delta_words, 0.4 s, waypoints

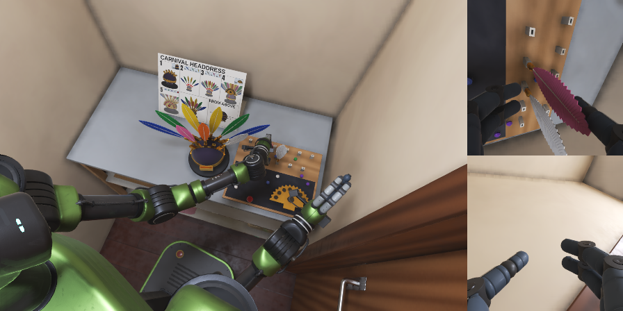R 281 671 237, 52 -71 49, -51 -71 -49, 38, tips 0 -28 145, 12 27 147, -12 27 147. L 148 1073 521, 27 89 37, 18 -43 89, 56, tips 0 37 146, 12 -36 146, -12 -36 146. Base. Camera 2022, 0 91 42, 100 0 0

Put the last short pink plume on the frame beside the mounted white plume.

R right 0 tipaway 0 close 1t500500500i500500499m500499499 L down 2 open 1t500501500i500500500m500500500 B500500500
